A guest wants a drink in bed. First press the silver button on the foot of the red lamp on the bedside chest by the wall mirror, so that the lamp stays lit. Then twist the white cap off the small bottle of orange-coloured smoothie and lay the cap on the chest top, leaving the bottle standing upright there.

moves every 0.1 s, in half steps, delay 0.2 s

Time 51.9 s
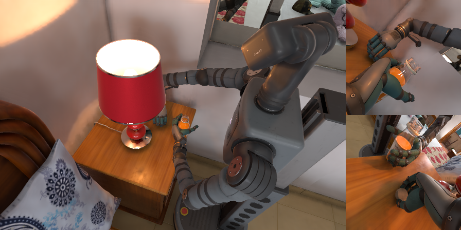C549 R503727435498600506524506403033t516523624i522570625m504572625r488566622l472568610e549650438 L537711421565505576576500435088t515505624i521402626m504402625r488401622l472400605e534678313

R501498497500500500500 Ll500502501
Ll500501500
hold
Ll500499500
hold
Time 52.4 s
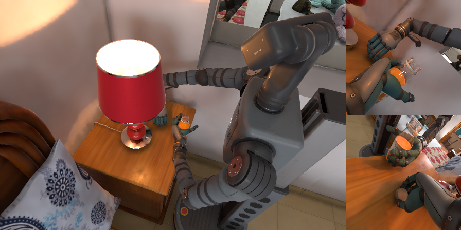C549 R503727435498600505524505403033t516523624i522571625m504572625r488566622l472568610e549650438 L537711421565505576576500435088t515505624i521402626m504402625r488401622l472402605e534678313

Rt501515496i499491498m500495498 L501498496
R504500499502502499500t500505499i500497499m500498499 L495498491
R502502499503504501500t500499500i500501500m500501500r500501500l500501500 L489498485
Rt500499500i500501500m500501500r500502500l500502500 L479496473501500502500
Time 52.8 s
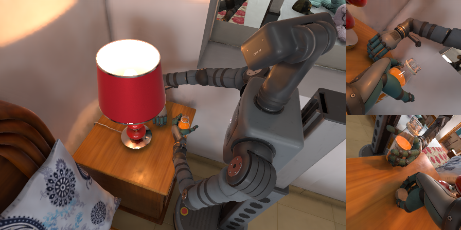C549 R503727435498600505524506403033t516523624i521571625m504572625r488566622l472568610e549650438 L536711421565505576576500435088t515505624i521402626m504402625r488401622l472401605e533678313

R504500499500498500500t500499500i500502500m500502500r500503500l500503500 L471494463
R503496497t500499500i500503500m500503500r500503500l500503500 L467494458
R501490497t500495500i500507500m500506500r500507500l500507500 L464494455503500501500
R502478499t500489500i500512500m500510500r500512500l501514500 L462492449
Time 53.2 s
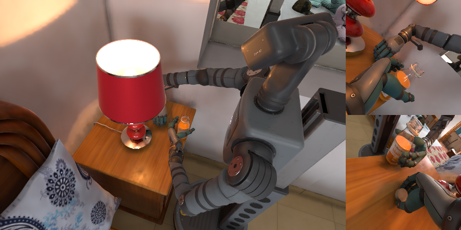C549 R503727435498600506524506403037t515520624i521572625m504573625r488569622l472571610e550650438 L531710415565506576576501435088t515505624i521402626m504402625r488401622l472401605e530677308

R502464499t500489500m500510500r500512500l501513500 L461492443501500502500
R501450502503498501500r500511499 L461490437
R497440505l500504499 L459490431501498502500
R497436509500498500500 L461490433
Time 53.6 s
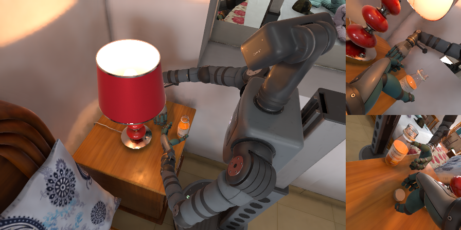C549 R503722436498600506524506403059t515510624i521584625m504584625r487581622l473585610e552649441 L522709403565506576576502435088t515505624i521402626m504402625r488401622l472401605e525674299

R497438511r500501500l500502500 L467490437500498500500
R497452509500498500500 L476492451500498500500
R498468507 L485494467
R501484504 L493496483
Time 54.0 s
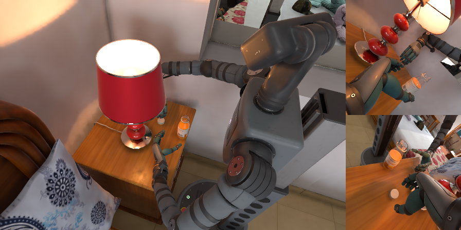C549 R502708438498600507525507404062t515508624i521585625m504586625r487586621l473588609e554644445 L514707389563507577577502436088t515505624i521402626m504402625r488401622l472401605e522670287

hold
hold
hold
hold
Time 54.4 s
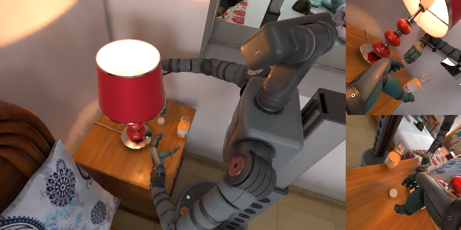C549 R502706439498600507526507404062t515508624i521585625m504586625r487586621l473588609e554642446 L512706386563507577577502437088t515505624i521402626m504402625r488401622l472401605e521668284

hold
hold
hold
hold
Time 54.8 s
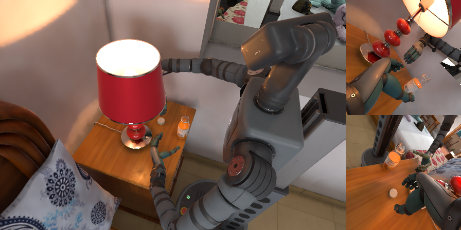C549 R502706439498600507526507404062t515508624i521585625m504586625r487586621l473588609e554642446 L512706386563507577577502437088t515505624i521402626m504402625r488401622l472401605e521668285

hold
hold
hold
hold
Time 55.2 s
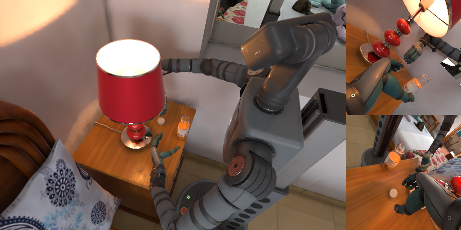C549 R502706439498600507526507404062t515508624i521585625m504586625r487586621l473588609e554642446 L512706386563507577577502437088t515505624i521402626m504402625r488401622l472401605e521668285

done
